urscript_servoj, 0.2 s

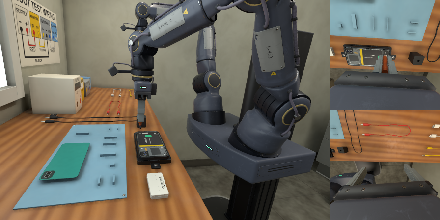R joints -5 -1 -13 91 -20 88 -8, 362 -361 1070, 0 0 -100, 0 -100 0, 110. L joints -7 40 33 97 -40 68 -130, 433 22 898, 0 0 -100, -13 -99 0, 14. Torso joints 437. Camera 550 571 1085, -33 -90 -27, -94 32 7
servoj([-0.0892, -0.0254, -0.2291, 1.5835, -0.3529, 1.5346, -0.1357]) # right
rq_move(0) # right
servoj([-0.1146, 0.6985, 0.5794, 1.6854, -0.7031, 1.1814, -2.2712]) # left
rq_move(223) # left
set_torso([0.437])

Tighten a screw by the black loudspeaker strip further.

servoj([-0.0615, 0.7254, 0.6648, 1.6832, -0.7556, 1.2167, -2.6535]) # left
rq_move(254) # left
